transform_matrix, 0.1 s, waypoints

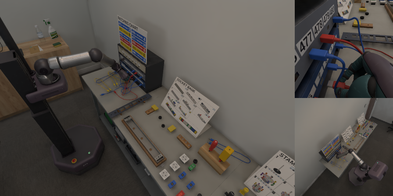R 713 -8 854, 59 -5 -81, -8 -100 0, 3, tips 15 34 125, 16 58 126, 6 45 64, -10 43 57, -22 41 52. Base. Camera 122 -1146 1842, 41 58 -70, 83 -56 2
matrix: 0.803 -0.082 0.591 0.713 -0.068 -0.997 -0.047 -0.008 0.593 -0.003 -0.806 0.854; gripper: 0.003; thumb: 0.015 0.034 0.125; index: 0.016 0.058 0.126; middle: 0.006 0.045 0.064; ring: -0.010 0.043 0.057; little: -0.022 0.041 0.052
base: 0.000 0.000 0.000

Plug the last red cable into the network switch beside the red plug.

matrix: 0.818 -0.143 0.557 0.721 -0.128 -0.990 -0.066 -0.010 0.561 -0.017 -0.828 0.856; gripper: 0.000; thumb: 0.016 0.043 0.122; index: 0.017 0.049 0.123; middle: 0.007 0.045 0.064; little: -0.021 0.040 0.052
